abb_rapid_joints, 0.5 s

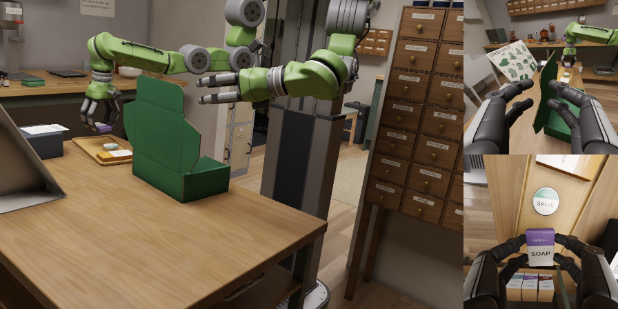R joints 20 5 71 26 38 -123 17, 545 -388 930, 0 -8 -100, 100 8 0, 40, tips 19 -28 146, 18 28 146, -18 28 146, -18 -28 146. L joints 22 17 66 18 119 -125 46, 632 165 1138, 25 -93 -27, -97 -23 -10, 24, tips 18 20 147, 18 -20 147, -18 -20 147, -18 20 147. Torso joints 749. Base. Camera 1289 774 1277, -75 -60 -30, -64 76 9
T_ROB_R: MoveAbsJ [20.2,4.6,70.6,25.7,38.4,-122.8,16.9], vmax, fine, tool0;
T_ROB_R: g_MoveTo 40.1;
T_ROB_R: Set_thumb [18.5,-28.2,146.1];
T_ROB_R: Set_index [18.4,27.8,146.0];
T_ROB_R: Set_middle [-18.4,27.8,146.0];
T_ROB_R: Set_ring [-18.4,-28.1,146.1];
T_ROB_L: MoveAbsJ [22.5,16.8,65.6,18.3,119.2,-124.6,45.6], vmax, fine, tool0;
T_ROB_L: g_MoveTo 23.6;
T_ROB_L: Set_thumb [18.1,20.0,146.6];
T_ROB_L: Set_index [18.4,-19.5,147.2];
T_ROB_L: Set_middle [-18.4,-19.9,146.8];
T_ROB_L: Set_ring [-18.4,19.8,146.7];
Set_torso [749.0];
Set_base [0.0,0.0,0.0];

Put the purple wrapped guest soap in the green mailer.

T_ROB_R: MoveAbsJ [5.8,-9.3,83.2,32.5,43.4,-130.0,5.2], vmax, fine, tool0;
T_ROB_R: g_MoveTo 25.3;
T_ROB_R: Set_thumb [18.5,-18.3,143.5];
T_ROB_R: Set_index [18.4,12.9,142.1];
T_ROB_R: Set_middle [-18.4,12.6,142.4];
T_ROB_R: Set_ring [-18.4,-12.5,142.5];
T_ROB_L: MoveAbsJ [22.4,16.9,65.5,18.2,119.1,-124.6,45.6], vmax, fine, tool0;
T_ROB_L: g_MoveTo 23.2;
T_ROB_L: Set_thumb [18.1,20.1,146.5];
T_ROB_L: Set_index [18.4,-19.2,147.1];
T_ROB_L: Set_middle [-18.4,-20.0,146.7];
T_ROB_L: Set_ring [-18.4,19.9,146.6];
